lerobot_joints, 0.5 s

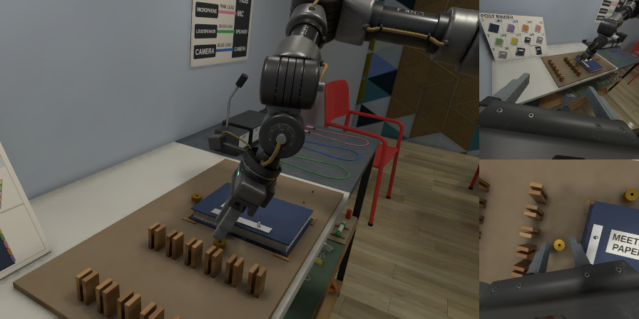R joints 98 14 -119 108 -60 -24 -6, 551 -105 60, 41 5 -91, 13 -99 1, 40. L joints -34 61 71 140 -60 26 -97, 356 377 308, 62 -70 -37, -77 -64 -7, 110. Torso joints 733. Base. Camera 448 435 419, 14 -91 -38, -98 -19 9
{"right_j1.pos": 98.3, "right_j2.pos": 13.7, "right_j3.pos": -119.0, "right_j4.pos": 107.6, "right_j5.pos": -59.7, "right_j6.pos": -24.2, "right_j7.pos": -6.5, "right_grip.pos": 36, "left_j1.pos": -33.5, "left_j2.pos": 60.8, "left_j3.pos": 70.5, "left_j4.pos": 139.7, "left_j5.pos": -60.3, "left_j6.pos": 26.5, "left_j7.pos": -97.0, "left_grip.pos": 100, "t1.pos": 733.4, "forward.pos": 0.0, "left.pos": 0.0, "turn_left.pos": 0.0}

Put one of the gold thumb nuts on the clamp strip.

{"right_j1.pos": 94.6, "right_j2.pos": 13.0, "right_j3.pos": -120.1, "right_j4.pos": 105.2, "right_j5.pos": -57.8, "right_j6.pos": -26.9, "right_j7.pos": -8.3, "right_grip.pos": 36, "left_j1.pos": -33.5, "left_j2.pos": 60.8, "left_j3.pos": 70.6, "left_j4.pos": 139.8, "left_j5.pos": -60.3, "left_j6.pos": 26.5, "left_j7.pos": -97.0, "left_grip.pos": 100, "t1.pos": 733.4, "forward.pos": 0.0, "left.pos": 0.0, "turn_left.pos": 0.0}
